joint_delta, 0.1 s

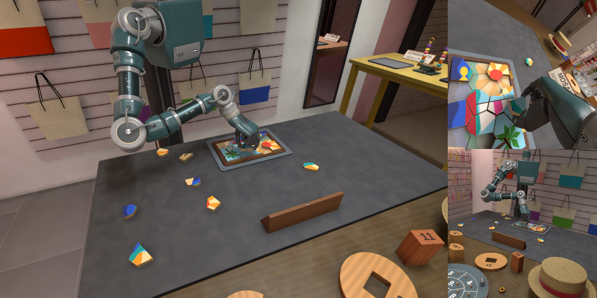R joints 30 34 -68 124 10 -79 56, 400 11 61, 0 0 -100, 94 33 0, 28, tips 15 17 124, 15 76 125, 6 44 66, -10 41 59, -22 41 53. Torso joints 825. Base. Camera 807 -601 562, -53 62 -58, 77 64 -3

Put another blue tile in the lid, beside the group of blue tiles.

R410468460557341364632486t500508499i500492499m500501499r500501499l500500500 B500500500
